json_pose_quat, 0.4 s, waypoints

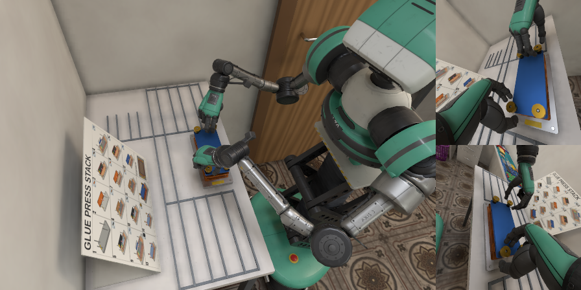R 422 -254 85, 0 0 -100, 57 82 1, 38, tips 15 20 124, 24 73 125, 6 73 125, -10 40 66, -22 39 60. L 486 -67 86, 0 0 -100, -56 83 0, 39, tips 15 -20 124, 23 -73 125, 6 -73 125, -10 -40 66, -22 -39 60. Base. Camera 654 490 948, -20 -59 -78, -97 25 6
{"right": {"position": [0.422, -0.254, 0.085], "rotation": [0.000, 0.299, 0.954, 0.003], "gripper": 0.038, "thumb": [0.015, 0.020, 0.124], "index": [0.024, 0.073, 0.125], "middle": [0.006, 0.073, 0.125], "ring": [-0.010, 0.040, 0.066], "little": [-0.022, 0.039, 0.060]}, "left": {"position": [0.486, -0.067, 0.086], "rotation": [0.003, 0.295, -0.955, 0.002], "gripper": 0.039, "thumb": [0.015, -0.020, 0.124], "index": [0.023, -0.073, 0.125], "middle": [0.006, -0.073, 0.125], "ring": [-0.010, -0.040, 0.066], "little": [-0.022, -0.039, 0.060]}, "base": [0.000, 0.000, 0.000]}

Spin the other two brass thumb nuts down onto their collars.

{"right": {"position": [0.423, -0.250, 0.084], "thumb": [0.015, 0.019, 0.125], "middle": [0.006, 0.074, 0.125], "ring": [-0.010, 0.040, 0.067], "little": [-0.021, 0.040, 0.059]}, "left": {"position": [0.488, -0.070, 0.085], "rotation": [0.001, 0.296, -0.955, 0.003], "gripper": 0.038, "index": [0.023, -0.073, 0.126], "middle": [0.006, -0.072, 0.125], "ring": [-0.010, -0.040, 0.067], "little": [-0.021, -0.039, 0.060]}}
